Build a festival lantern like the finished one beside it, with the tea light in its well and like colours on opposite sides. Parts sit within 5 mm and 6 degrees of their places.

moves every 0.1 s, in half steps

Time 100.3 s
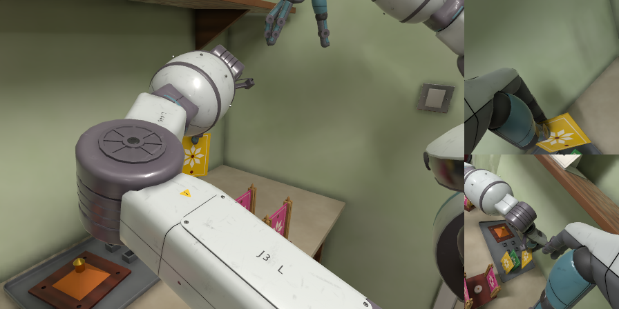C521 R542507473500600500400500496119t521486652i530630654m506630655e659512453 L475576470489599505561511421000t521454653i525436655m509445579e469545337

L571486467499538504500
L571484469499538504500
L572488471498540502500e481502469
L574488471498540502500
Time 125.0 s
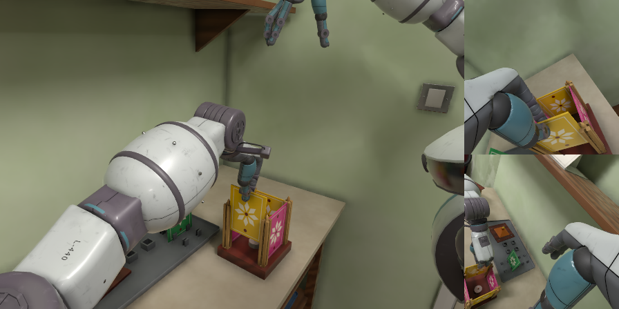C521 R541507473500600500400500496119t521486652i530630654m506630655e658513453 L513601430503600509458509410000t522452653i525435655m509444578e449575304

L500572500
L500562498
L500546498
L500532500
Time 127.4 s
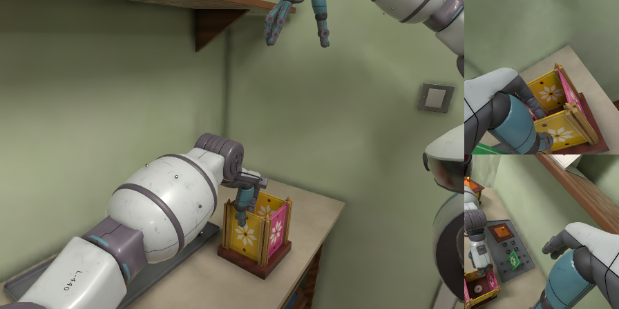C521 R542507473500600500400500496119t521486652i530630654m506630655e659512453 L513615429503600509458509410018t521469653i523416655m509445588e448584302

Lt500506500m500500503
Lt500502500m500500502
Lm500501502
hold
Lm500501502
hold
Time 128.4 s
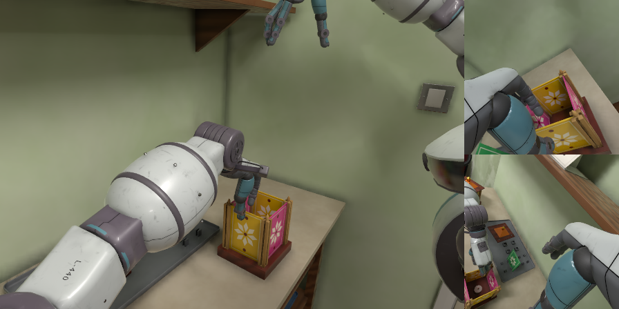C521 R541507473500600500400500496119t521486652i530630654m506630655e659512453 L513607429503600509458509410026t521474653i522410655m509446592e448581303

L485438495500496500500
L463454491498490500500
L445470489498482498500e494472469
L434484485498472498500
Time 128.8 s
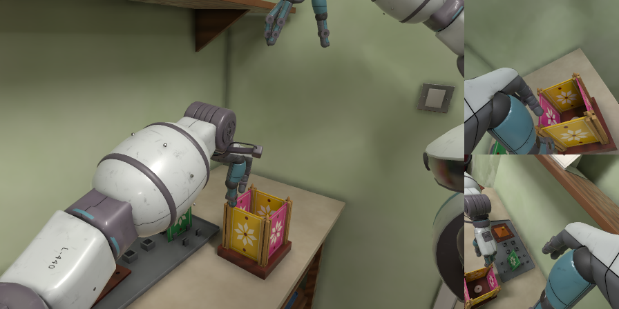C521 R542507473500600500400500496119t521486652i530630654m506630655e659512453 L504599428503600508467508406026t521474653i522410655m509446592e448575300

L425492483498464498500
L416496481498464500500
L408498480498464500500
L404502479498462500500e494486452
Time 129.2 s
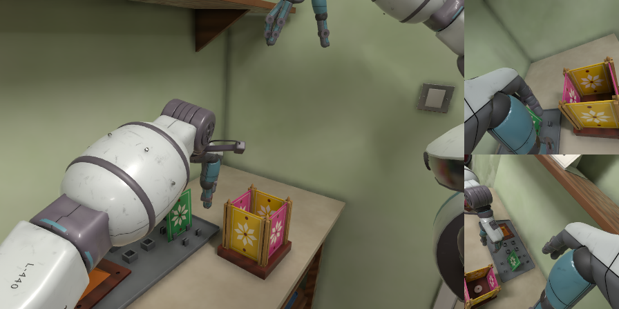C521 R542507473500600500400500496119t521486652i530630654m506630655e659512453 L486598424502600507493507400026t521474653i522410655m509446592e446572290

L406502479498462498500e495486454
L406498479498464500500e496488460
L408502478498464500500e497492466
L408504480498464500500e498492472
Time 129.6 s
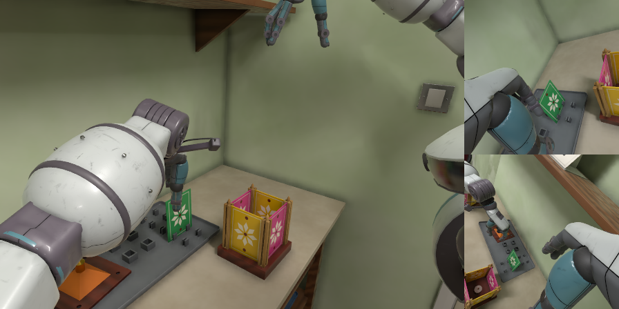C521 R541507473500600500400500496119t521486652i530630654m506630655e659512453 L467598419501600506520505402026t521474653i522410655m509446592e445570282

L412514479498462500500e499496474
L416520481498462500500e499496478
L417528482498464500500
L416540481496464501500
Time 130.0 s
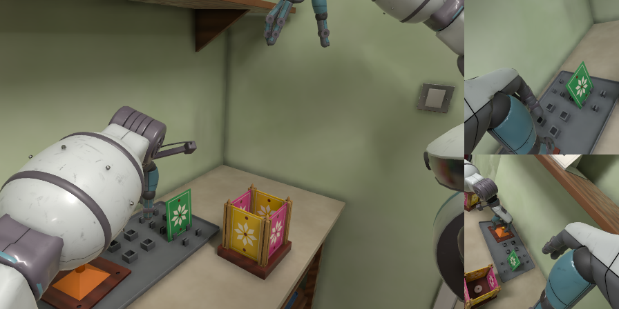C521 R542507473500600500400500496119t521486652i530630654m506630655e659512453 L449603415500600504545504411026t521474653i522410655m509446592e445570277

L417546482496464501500
L419550482498462500500
L421552484498462500500
L423554483498464500500e500510498
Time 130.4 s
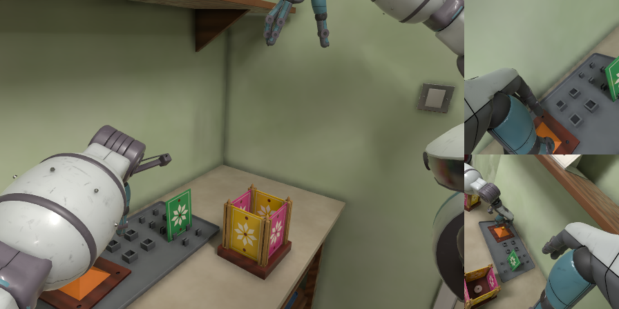C521 R541507473500600500400500496119t521486652i530630654m506630655e659512453 L432613411500600502567502426026t521474653i522410655m509446592e445574275

L425556483496464501500e499514506
L427556482498464500500e499516506
L434554485498466500500
L441544490498472502500
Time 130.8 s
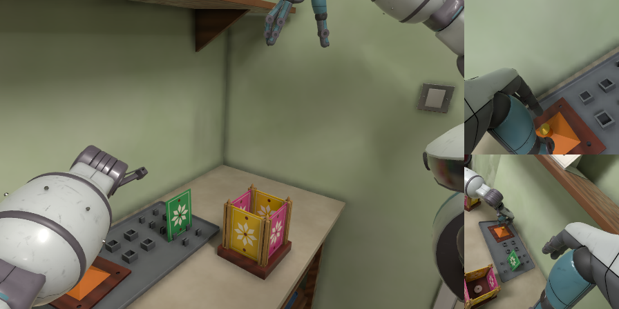C521 R541507473500600500400500496119t521486652i530630654m506630655e659512453 L417624407501600501584500445026t521474653i522410655m509446592e445577276

L456536493498480502500
L470526494498486500500
L485514495498490500500
L493504497
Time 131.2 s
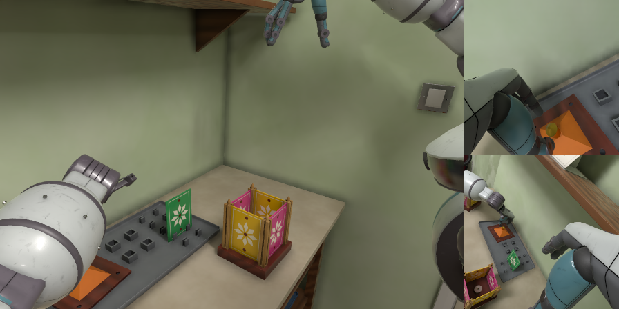C521 R541507473500600500400500496119t521486652i530630654m506630655e659512453 L411629406500600500589499454026t521474653i522410655m509446592e445579278

hold
hold
hold
L501518504t500497500i500504500
L499534506t500495500i500505500
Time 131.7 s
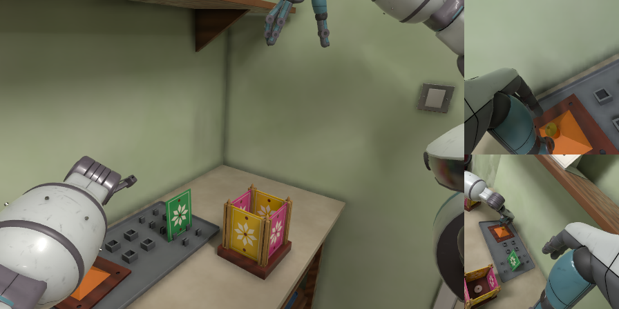C521 R542507473500600500400500496119t521486652i530630654m506630655e659512453 L411631406500600500589500454024t521473653i522412655m509446592e445580278

L499548504i500505500e500518500
L498546502t500496500i501505500
L500538500t500497500i501505500
L500526500t500497500i501505500
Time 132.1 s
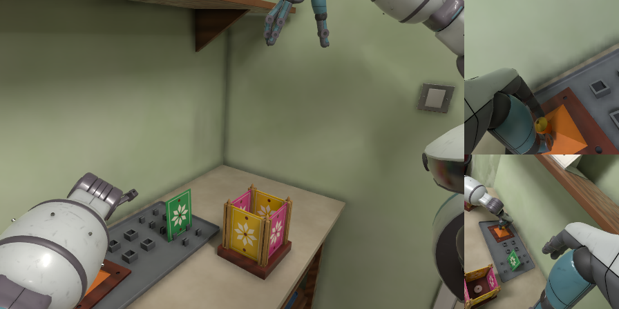C521 R541507473500600500400500496119t521486652i530630654m506630655e659512453 L411640407500600500589500454016t522468653i523418655m509446592e445584279

L500512500t500496500i500505500
Lt500496500i500505500
L500500500t500496500i501505500
Lt500496500i500501500
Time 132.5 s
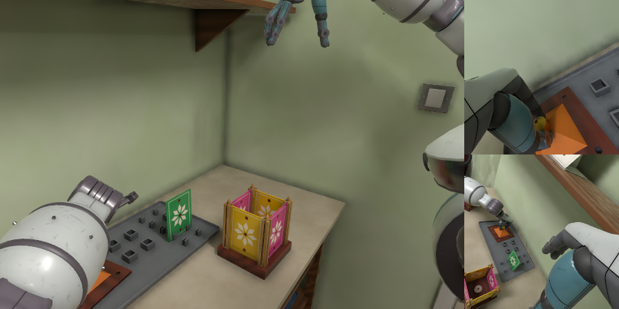C521 R542507473500600500400500496119t521486652i530630654m506630655e659512453 L411641407500600500589500454009t522463653i524423655m509445592e445585279

Lt500499500
Lt500497499i501505499
L500498500t500492498i501511497m500500496
L500478500t501488497i502514496
L504452501m500500496
L517424503t501487496m500500496e500460500
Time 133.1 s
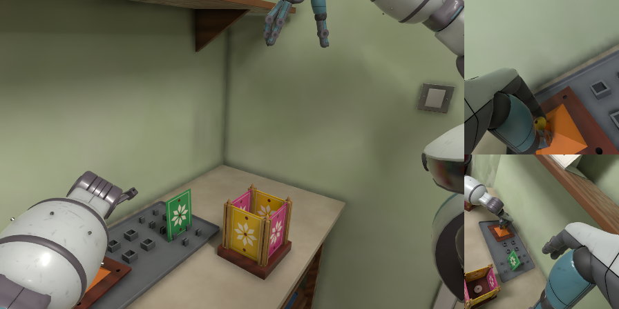C521 R541507473500600500400500496119t521486652i530630654m506630655e659512453 L411637407500600500589500454007t522463653i524426655m509445588e445583279

L534410507500502500500i502512496m500500496e501452504
L556408513500504500500t501487497m500500496e502454510
L571418516500504500500m500500496e503458514
L579424518500504500500
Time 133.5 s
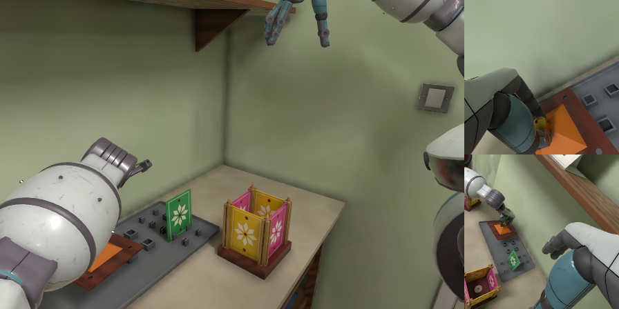C521 R542507473500600500400500496119t521486652i530630654m506630655e659512453 L421619409500600500588500452007t522462653i524426655m509445583e445574280

L580428520500506500500m500500496
L580426520500506498500
L581428518498504498500e508454529
L583428518498504498500
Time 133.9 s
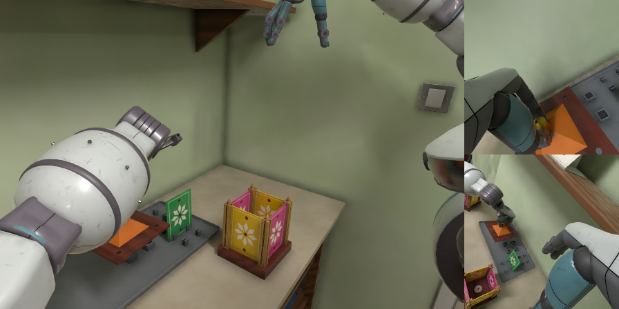C521 R541507473500600500400500496119t521486652i530630654m506630655e659512453 L438604413500600500586500449007t522462653i524425655m509445579e446566285

L586434519500506500500
L592448522500506498500m500499499
L599462523500504498500e512468540
L605478523498504498500e514472546
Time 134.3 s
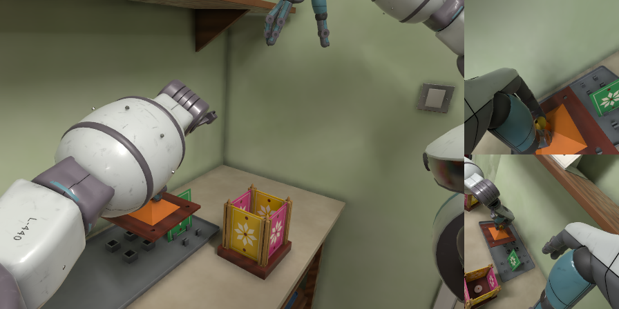C521 R541507473500600500400500496119t521486652i530630654m506630655e659512453 L457593417500600500584500446007t522462653i524425655m509444579e448559293

L607486523498506500500e514480550
L607494525500506500500e515486552
L607500525500504500500e518486558
L607502525500504498500e521486561
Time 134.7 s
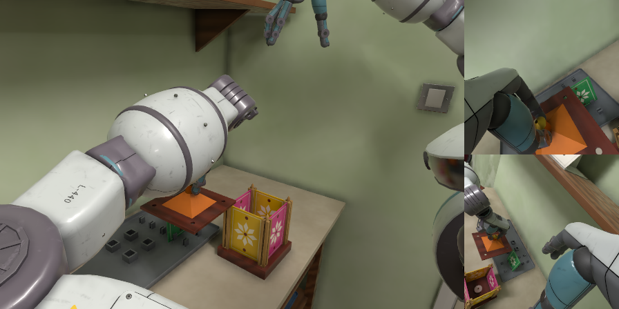C521 R541507473500600500400500496119t521486652i530630654m506630655e659512453 L479591422499600500582501443007t522462653i524425655m509444578e451555304

L607504523500506498500e523488561
L605500523500506498500e525488562
L603502522e530484565
L590498520500504500500
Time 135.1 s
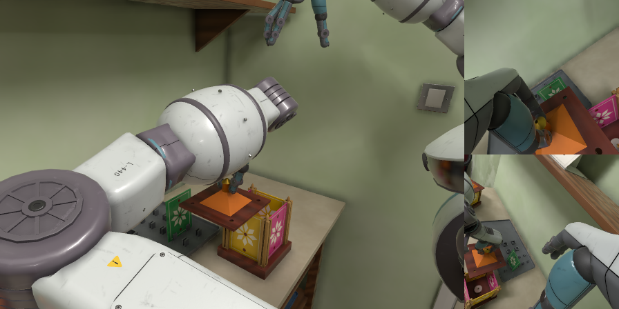C521 R541507473500600500400500496119t521486652i530630654m506630655e659512453 L501592427500600500580500440007t522462653i524425655m509444578e457552317

L575500515500504500500e527474543
L551500512e524462526
L534500507e519462514
L517498503500502498500e509480504
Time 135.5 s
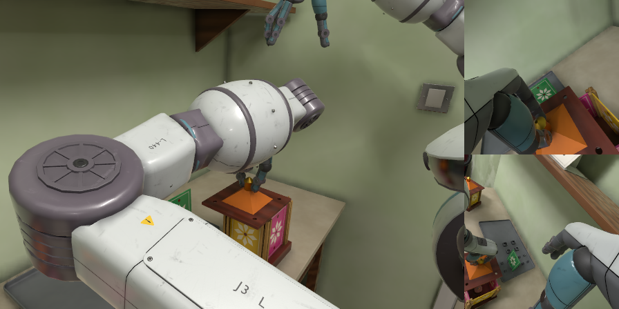C521 R542507473500600500400500496119t521486652i530630654m506630655e659512453 L513592430500600500579500439007t522462653i524425655m509444578e462546324

hold
hold
hold
L509500514
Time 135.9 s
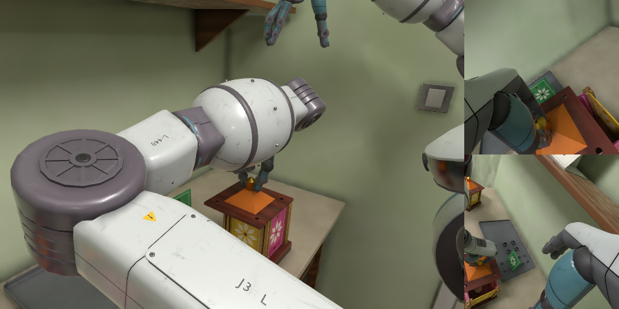C521 R541507473500600500400500496119t521486652i530630654m506630655e659512453 L514592430500600500579500438007t522462653i524425655m509444578e462545324

L521500530502498500500
L529500541
L529500541
L524500536500500502500
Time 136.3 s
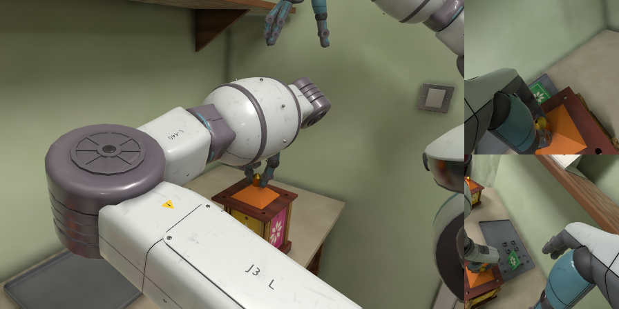C521 R542507473500600500400500496119t521486652i530630654m506630655e659512453 L519592437501600500579500439007t522462653i524425655m509444578e466545331

L518502529502498502500e520494529
L512504520e514496520
L508510511e506502511
L503514504e501508506
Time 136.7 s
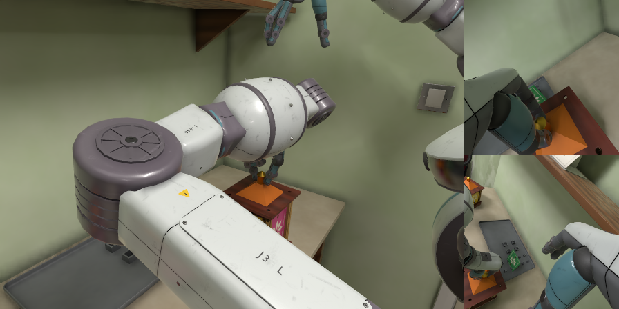C521 R542507473500600500400500496119t521486652i530630654m506630655e659512453 L522594442500600501580501440007t522462653i524425655m509444578e469545336

L500516500e498506500
L500516500
L500514500
L500514500
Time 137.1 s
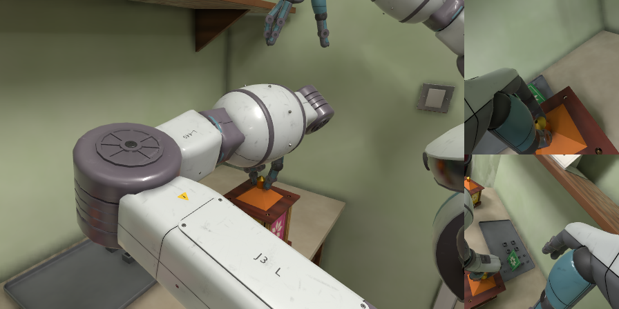C521 R541507473500600500400500496119t521486652i530630654m506630655e659512453 L522597442500600501580501440007t522462653i524425655m509444578e469547336

L500510500
L500506500t503487496
hold
hold
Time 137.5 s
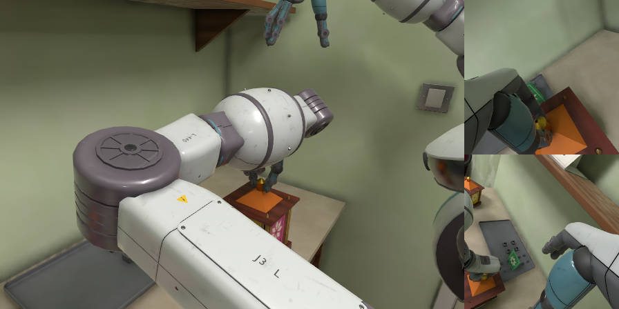C521 R541507473500600500400500496119t521486652i530630654m506630655e659512453 L522599442500600501580501440007t522462653i524425655m509444578e469548336

Lt501494499i501506499
Lt499500500i500501500
Lt500501500i500499500
hold
Lt500501500i500499500
hold
Lt500505500i499495499m500500501
Lt500508500i498489499m500500502
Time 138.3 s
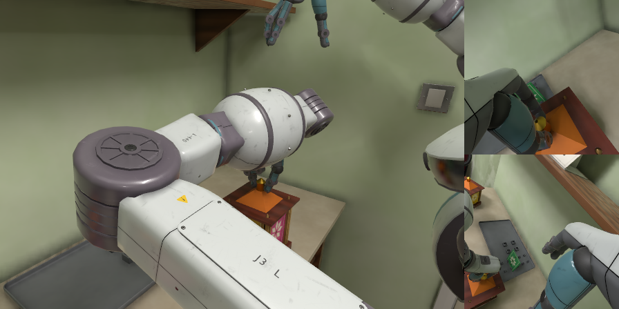C521 R542507473500600500400500496119t521486652i530630654m506630655e659512453 L522599442500600501580501440012t522465653i524422655m509444579e469548336

Lt500510500i498488500m500501509
Lt500510500i499489500m500500507
Lt500511500i499490500m499500508
Li500492500m499501506
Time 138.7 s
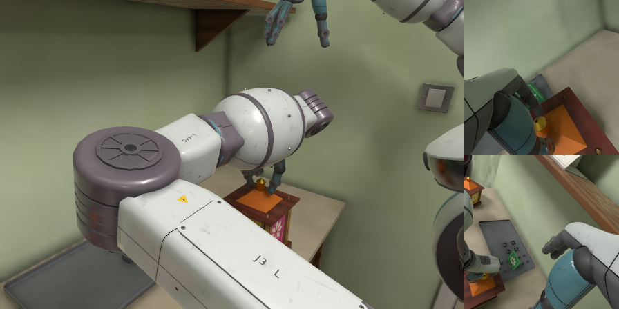C521 R542507473500600500400500496119t521486652i530630654m506630655e659512453 L522599442500600501580501440032t521478653i522407655m509445587e469548336

Li500495500m500501505
Lm500500503
hold
Lm500500501
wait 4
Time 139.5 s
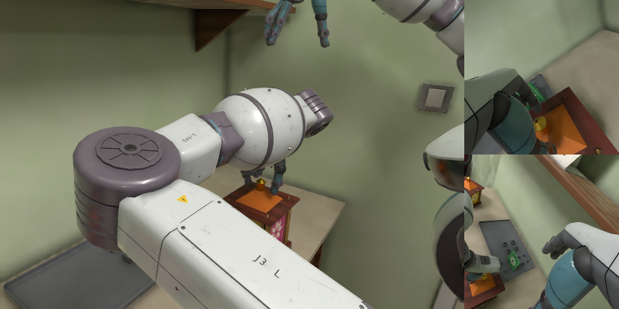C521 R542507473500600500400500496119t521486652i530630654m506630655e659512453 L522599442500600501580501440039t522483653i522402655m509446593e469548336

L500488500
L500466500
L500444498
L501430494e508462490
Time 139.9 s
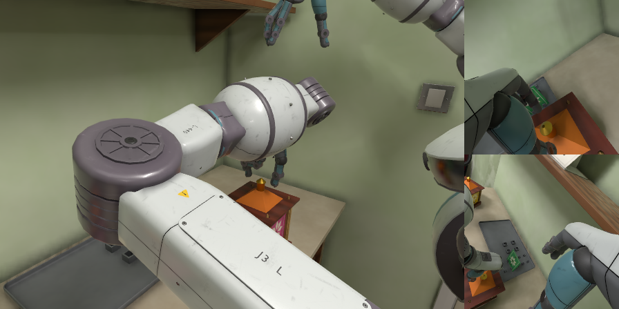C521 R541507473500600500400500496119t521486652i530630654m506630655e659512453 L522591442500600501580501440039t522483653i522402655m509446593e469545336

L496434478e499462476
L488448451e485472458
L482466424e469486439
L477482407e460496427
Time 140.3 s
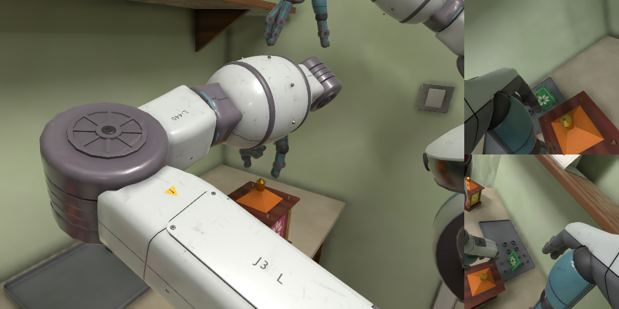C521 R542507473500600500400500496119t521486652i530630654m506630655e659512453 L519581430500600502580501440039t522483653i522402655m509446593e467539328

L477492407e462498426
L481498418e468500433
L487500437e477500448
L491502457
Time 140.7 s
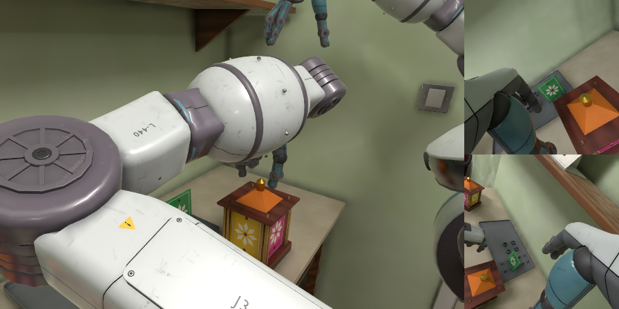C521 R542507473500600500400500496119t521486652i530630654m506630655e659512453 L516580415500600502580501440039t522483653i522402655m509446593e460539314

L493500475
hold
L500500498
hold
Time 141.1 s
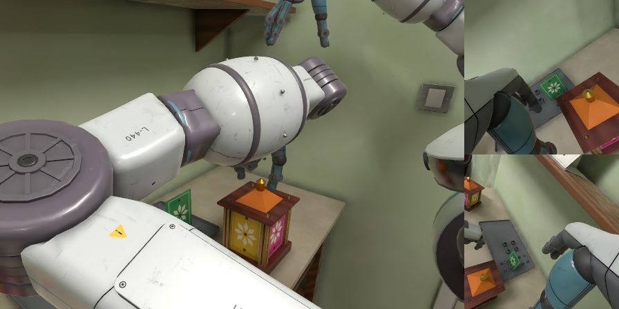C521 R541507473500600500400500496119t521486652i530630654m506630655e659512453 L515580412500600501580501440039t522483653i522402655m509446593e459539311

hold
hold
hold
hold
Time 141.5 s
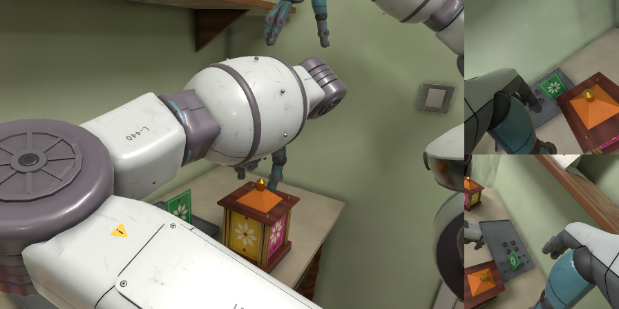C521 R541507473500600500400500496119t521486652i530630654m506630655e659512453 L515580412500600501580501440039t522483653i522402655m509446593e459539311

hold
hold
hold
hold
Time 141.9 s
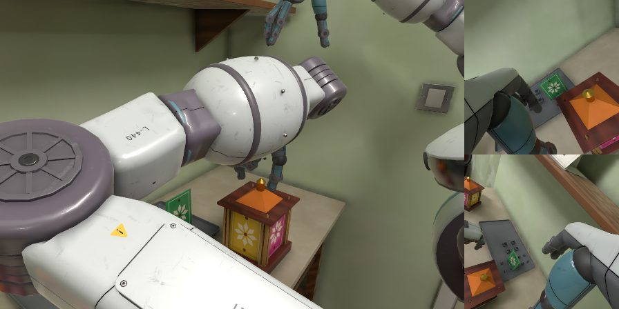C521 R542507473500600500400500496119t521486652i530630654m506630655e659512453 L515580412500600501580501440039t522483653i522402655m509446593e459539311

done
